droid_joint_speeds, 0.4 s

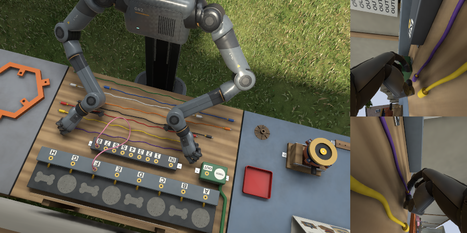R joints 17 45 -53 93 -25 -82 55, 558 -346 9, 7 -75 -65, 98 -8 20, 2, tips 17 32 107, 25 56 109, 6 45 63, -14 42 56. L joints 32 53 -71 102 -6 -95 68, 539 320 26, -2 72 -69, -97 -19 -16, 10, tips 17 -27 107, 26 -65 108, 6 -43 75, -13 -40 67. Torso joints 722. Base. Camera 877 175 1236, -38 0 -92, -22 97 9

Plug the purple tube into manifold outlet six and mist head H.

[0.00, 0.00, 0.00, 0.00, 0.00, 0.00, 0.00, 1.00, 0.000, 0.000, 0.000, 0.000, 0.000, 0.000, 0.000, 0.000, 0.000, 0.000, 0.000, 0.000, 0.01, 0.00, -0.12, -0.10, -0.14, 0.20, -0.03, 0.89, 0.000, 0.000, 0.000, 0.000, 0.000, 0.000, 0.000, 0.000, 0.000, 0.000, 0.000, 0.000, 0.000, 0.000, 0.000, 0.000]
